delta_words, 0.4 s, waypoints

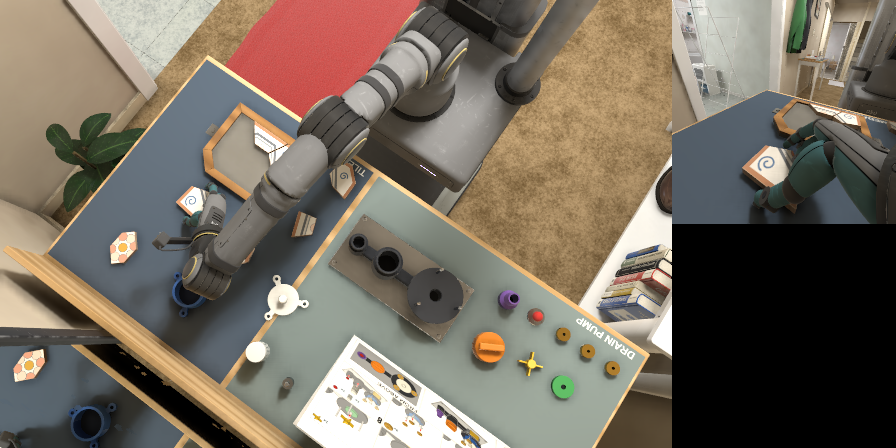R -267 1062 256, -54 78 32, 51 0 86, 44, tips 13 1 104, 13 78 105, 5 37 62. Base. Camera 1075, 0 98 20, 100 0 0

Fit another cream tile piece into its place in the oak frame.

R right 0 tipaway 0 close 11t500508500i500491500m500500500 B500500500
